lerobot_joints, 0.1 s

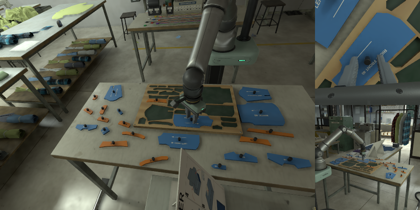R joints 15 50 -4 82 4 49 26, 622 -177 37, 0 0 -100, -71 -70 0, 33. Torso joints 522. Base. Camera 1103 -180 616, -68 -21 -71, -18 98 -12
{"j1.pos": 14.7, "j2.pos": 49.6, "j3.pos": -3.6, "j4.pos": 81.8, "j5.pos": 3.8, "j6.pos": 48.9, "j7.pos": 26.0, "grip.pos": 30, "t1.pos": 522.1, "forward.pos": 0.0, "left.pos": 0.0, "turn_left.pos": 0.0}

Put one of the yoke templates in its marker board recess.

{"j1.pos": 14.7, "j2.pos": 49.3, "j3.pos": -3.7, "j4.pos": 81.9, "j5.pos": 3.9, "j6.pos": 49.1, "j7.pos": 26.1, "grip.pos": 30, "t1.pos": 522.2, "forward.pos": 0.0, "left.pos": 0.3, "turn_left.pos": 0.0}
